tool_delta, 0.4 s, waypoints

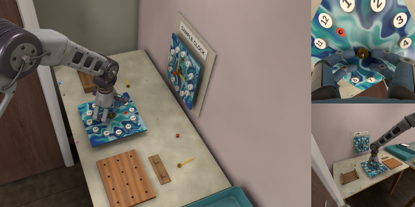R -130 889 752, -1 100 0, -33 0 -94, 34, tips 19 -24 131, 18 26 131, -18 22 130, -18 -22 130. Base. Camera 1723, 5 73 68, 100 -7 0

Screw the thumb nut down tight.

R501503500500500481497t500500500i500497500m500501500r500499500
